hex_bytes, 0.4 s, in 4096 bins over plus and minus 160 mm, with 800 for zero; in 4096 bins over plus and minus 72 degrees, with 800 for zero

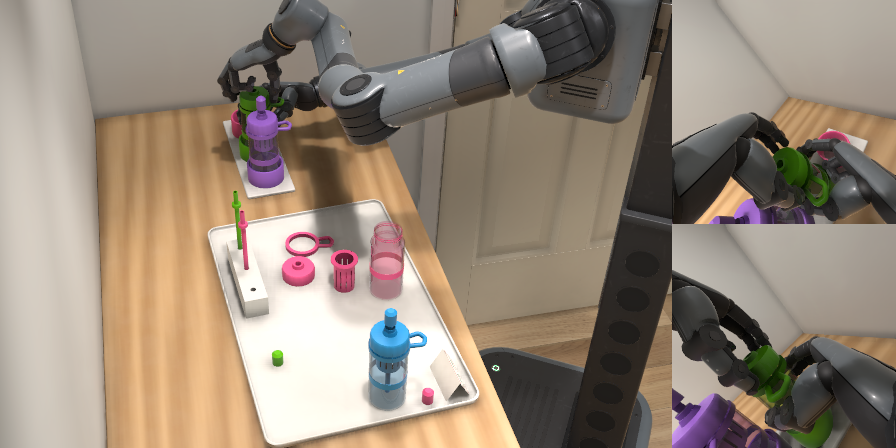R -163 1094 1645, -57 26 -78, -81 0 59, 50, tips 17 11 123, 26 77 124, 6 78 125, -14 43 56. L -164 1033 1645, 0 100 1, 98 0 -20, 61, tips 17 -7 124, 27 -85 125, 6 -85 125, -13 -40 67. Camera 1183, 0 64 77, 100 0 0

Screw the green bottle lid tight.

800800801800800800A068008008008008008008008008008008008007E97EA8027FC8032D95C4800800800800800800800800800800800800
